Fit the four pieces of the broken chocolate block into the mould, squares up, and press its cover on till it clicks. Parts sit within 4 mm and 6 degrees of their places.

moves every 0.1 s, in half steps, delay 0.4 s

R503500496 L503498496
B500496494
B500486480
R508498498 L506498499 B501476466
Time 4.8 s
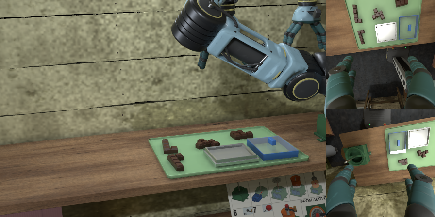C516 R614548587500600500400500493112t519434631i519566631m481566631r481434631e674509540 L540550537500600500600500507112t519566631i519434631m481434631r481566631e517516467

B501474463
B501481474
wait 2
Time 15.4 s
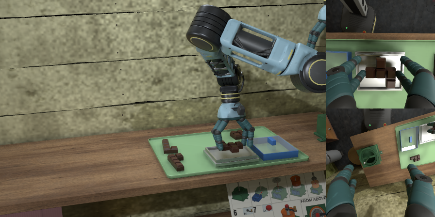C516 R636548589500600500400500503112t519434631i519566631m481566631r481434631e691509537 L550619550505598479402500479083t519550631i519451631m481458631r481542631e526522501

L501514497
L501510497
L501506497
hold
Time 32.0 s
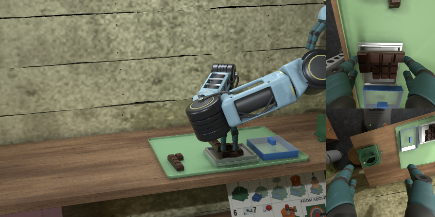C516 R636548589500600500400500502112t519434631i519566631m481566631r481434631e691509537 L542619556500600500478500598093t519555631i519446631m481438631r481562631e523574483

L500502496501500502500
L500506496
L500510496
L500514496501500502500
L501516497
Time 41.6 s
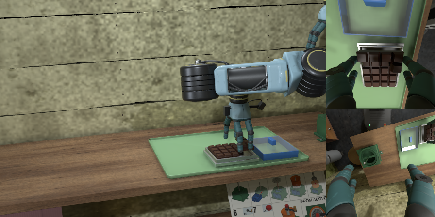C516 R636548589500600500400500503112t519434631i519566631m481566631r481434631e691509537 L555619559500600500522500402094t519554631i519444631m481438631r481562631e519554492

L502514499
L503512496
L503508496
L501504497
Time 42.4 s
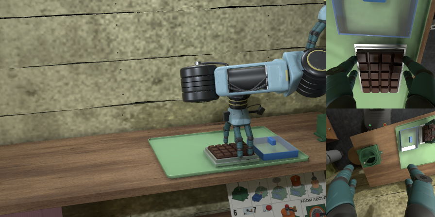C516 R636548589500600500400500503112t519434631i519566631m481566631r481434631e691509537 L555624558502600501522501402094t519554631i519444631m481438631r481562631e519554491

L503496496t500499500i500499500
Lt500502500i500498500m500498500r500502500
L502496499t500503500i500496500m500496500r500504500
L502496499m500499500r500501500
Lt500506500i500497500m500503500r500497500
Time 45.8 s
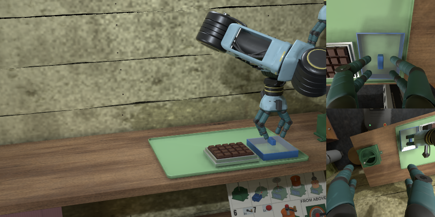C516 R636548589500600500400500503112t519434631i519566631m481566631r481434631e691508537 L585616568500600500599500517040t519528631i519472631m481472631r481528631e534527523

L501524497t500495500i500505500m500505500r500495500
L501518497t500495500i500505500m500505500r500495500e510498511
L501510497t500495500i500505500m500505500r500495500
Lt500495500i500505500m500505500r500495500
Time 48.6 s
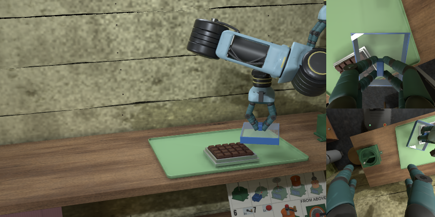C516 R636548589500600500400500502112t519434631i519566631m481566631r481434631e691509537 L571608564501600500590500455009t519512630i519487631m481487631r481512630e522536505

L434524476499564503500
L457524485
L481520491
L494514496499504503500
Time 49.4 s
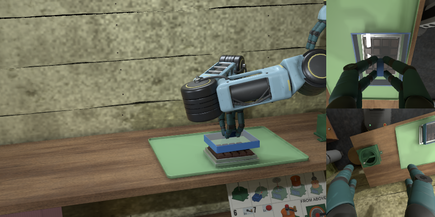C516 R636548589500600500400500503112t519434631i519566631m481566631r481434631e691509537 L549612558500600501522501402009t519511630i519487631m481487631r481512630e520564487

L503504496
L503510496501502502500
L502516495
L500520496
L501522497t500480490m500531481
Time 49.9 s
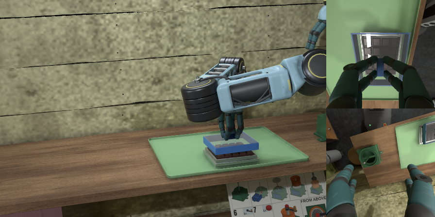C516 R636548589500600500400500502112t519434631i519566631m481566631r481434631e691509537 L548613557500600500521500402009t519511630i519487631m481487631r481512630e520564487

L502522499
L501518497
L501514497
L501512497
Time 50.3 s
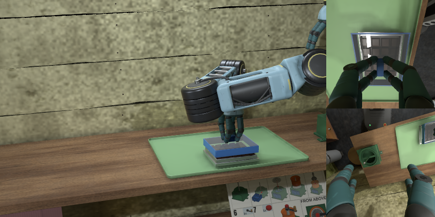C516 R636548589500600500400500502112t519434631i519566631m481566631r481434631e691509537 L548616557499600501521501402009t519511630i519487631m481487631r481512630e520564486

L501510497
L501514497
L501518497
L501524497
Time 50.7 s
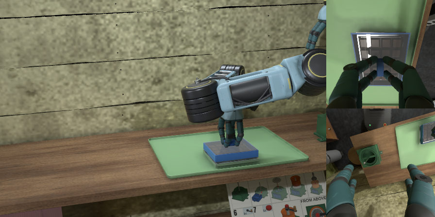C516 R636548589500600500400500503112t519434631i519566631m481566631r481434631e691509537 L548619557499600501520501402009t519512630i519487631m481487631r481512630e520564486

L501530497
hold
L499528498
hold
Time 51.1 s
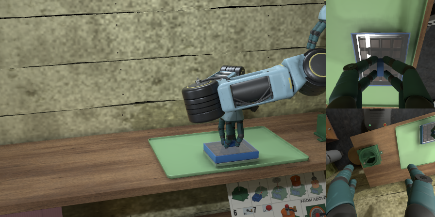C516 R636548588500600500400500502112t519434631i519566631m481566631r481434631e690509537 L549620557499600501521502402009t519512630i519487631m481487631r481512630e520564486

hold
L499514498
L499502498
L499498498
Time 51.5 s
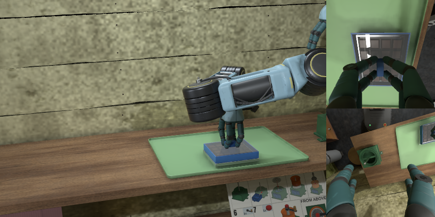C516 R637548588500600500400500502112t519434631i519566631m481566631r481434631e690509537 L549620557499600502521502402009t519511630i519487630m481487631r481512630e520564486

L499494498
hold
hold
hold
Lt500484492i500524487m500524487r500476487
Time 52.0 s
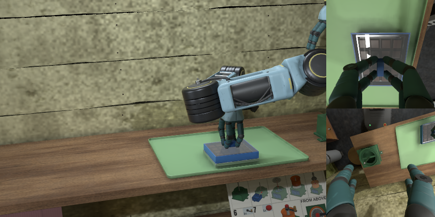C516 R636548589500600500400500503112t519434631i519566631m481566631r481434631e690509537 L549620557500600501520501402009t519512630i519487630m481487631r481512630e520565486

Lt500494498i500509497m500509497r500492497
L501488497t500501500i500499500m500499500r500501500
L501476497t500503500i500497500m500497500r500503500
L503458496t500505500i500494500m500496500r500505500
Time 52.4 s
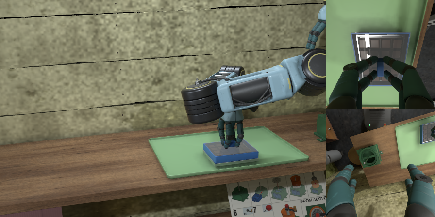C516 R636548589500600500400500503112t519434631i519566631m481566631r481434631e691509537 L548620557499600501520501402009t519512630i519487631m481487631r481512630e520565486

L505440496t500518500i500481500m500483499r500518500
R503500496 L513422490t500520500i500481500m500481499r500519500
L522406481t500515500i500485500m500485500r500515500
L534402469i500493500
L544406457
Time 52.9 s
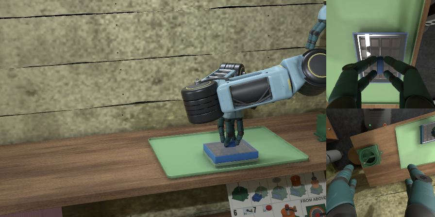C516 R636548589500600500400500502112t519434631i519566631m481566631r481434631e691508537 L548615557499600501521501402017t519516631i519483631m481483631r481516631e520565486

L545420455
L542436458
L532454470
L523470478
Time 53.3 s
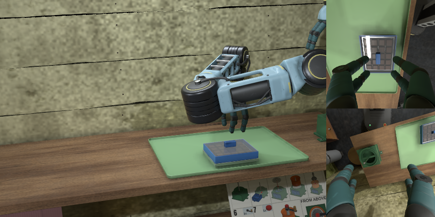C516 R636548589500600500400500503112t519434631i519566631m481566631r481434631e691509537 L552600554499600501521501402051t519534631i519466631m481467631r481533631e520564487

L514484487
hold
hold
hold
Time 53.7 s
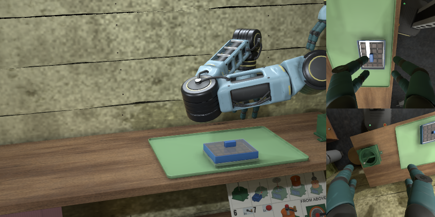C516 R636548589500600500400500502112t519434631i519566631m481566631r481434631e691509537 L558590548499600501521502402052t519534631i519466631m481466631r481534631e520563488

hold
hold
hold
hold
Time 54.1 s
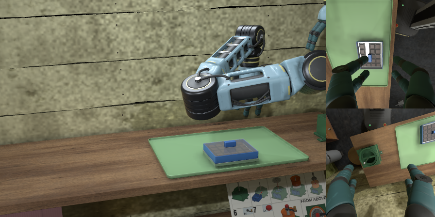C516 R636548589500600500400500502112t519434631i519566631m481566631r481434631e691509537 L559588547499600501521501402052t519534631i519466631m481466631r481534631e520562489

hold
hold
hold
hold
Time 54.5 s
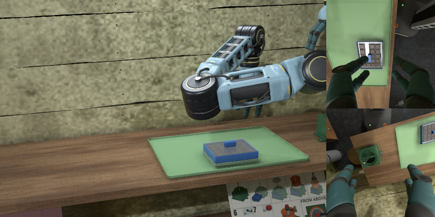C516 R636548589500600500400500503112t519434631i519566631m481566631r481434631e691509537 L559588547499600501521501402052t519534631i519466631m481466631r481534631e520562489

hold
hold
hold
hold
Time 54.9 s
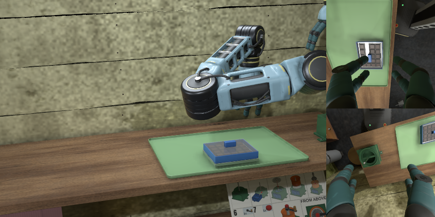C516 R636548589500600500400500503112t519434631i519566631m481566631r481434631e691509537 L559588547499600501521501402052t519534631i519466631m481466631r481534631e520562489

done
